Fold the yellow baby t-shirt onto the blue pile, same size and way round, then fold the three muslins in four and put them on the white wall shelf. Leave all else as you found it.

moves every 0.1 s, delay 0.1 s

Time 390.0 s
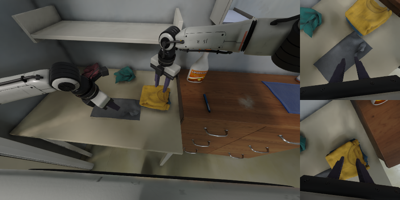C552 R518602351497599511574510433045e577520296 L458607323517593531581505442038e378544272 E503552

R503500502 L493497498504486497500
R502500502500500499500 L494497498504486497500
R502500501501501499500 L494497498504487497503
R501500501 L494498499503488497500
R502500501 L494499499503489498500
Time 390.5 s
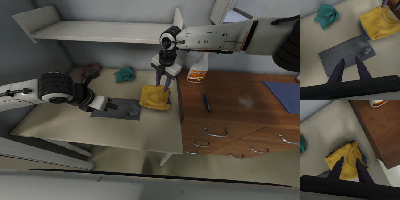C552 R520602351498599512573510433045e578520296 L455605322513590542593504464041e376545267 E503552

L495499499503490498500
R501500501500500499500 L495499498503490498500
L495499498503490498500
L495499499503491498503e499498499
L497500500501495499500
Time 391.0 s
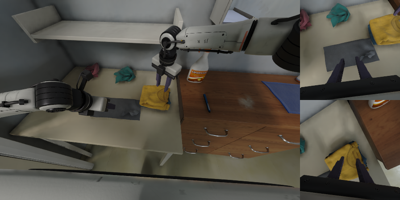C552 R520602352499599512573509433045e577520296 L451605322507586550599500486041e375546266 E503552

L500500500
L500500500500500500500
L500500500
hold
hold
hold
